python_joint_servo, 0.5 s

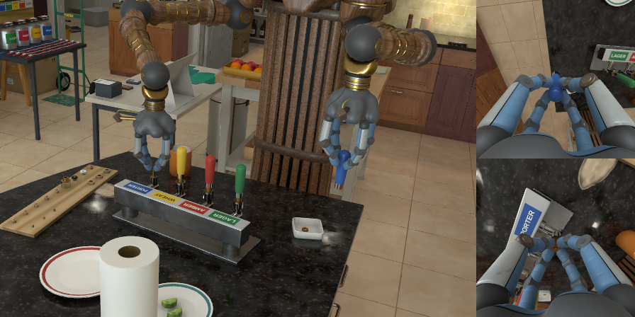R joints 32 94 -107 82 -83 74 68, 783 -173 163, 0 0 -100, -94 33 0, 14, tips 0 -17 177, 17 0 178, -1 17 178, -17 -1 178. L joints 39 95 -83 55 90 -99 151, 864 418 360, 0 0 -100, 71 -71 0, 22, tips 0 21 178, 20 0 179, 0 -21 179, -21 0 178. Torso joints 480. Base. Camera 2074 653 860, -85 -36 -40, -42 90 8
right.servo_j([0.556, 1.645, -1.863, 1.429, -1.457, 1.293, 1.184])
right.gripper.move(0.014)
right.move_thumb(0.000, -0.017, 0.177)
right.move_index(0.017, 0.000, 0.178)
right.move_middle(-0.001, 0.017, 0.178)
right.move_ring(-0.017, -0.001, 0.178)
left.servo_j([0.682, 1.662, -1.441, 0.956, 1.568, -1.723, 2.634])
left.gripper.move(0.022)
left.move_thumb(0.000, 0.021, 0.178)
left.move_index(0.020, 0.000, 0.179)
left.move_middle(0.000, -0.021, 0.179)
left.move_ring(-0.021, 0.000, 0.178)
torso.move(0.480)
base.move(0.000, 0.000, 0.000)

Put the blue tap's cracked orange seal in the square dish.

right.servo_j([0.565, 1.631, -1.837, 1.437, -1.481, 1.313, 0.245])
right.gripper.move(0.001)
right.move_thumb(-0.001, -0.005, 0.171)
right.move_index(-0.001, -0.001, 0.168)
right.move_middle(0.000, -0.001, 0.167)
right.move_ring(0.002, 0.000, 0.167)
left.gripper.move(0.007)
left.move_thumb(-0.001, 0.009, 0.172)
left.move_index(0.006, 0.001, 0.171)
left.move_middle(-0.001, -0.004, 0.169)
left.move_ring(-0.003, 0.001, 0.168)
